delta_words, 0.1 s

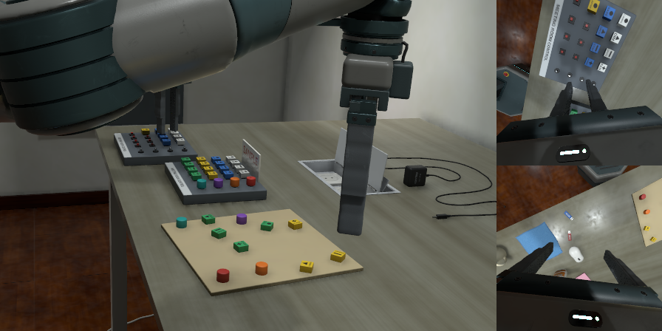R 133 251 672, 0 100 0, 21 0 98, 128. L -196 441 1662, 0 100 1, 69 -1 73, 34. Base. Camera 534, 2 31 95, 100 -5 0

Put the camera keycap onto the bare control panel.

R right 0 L right 38 up 4 near 73 tipnear 1 ccw 14 B500500500
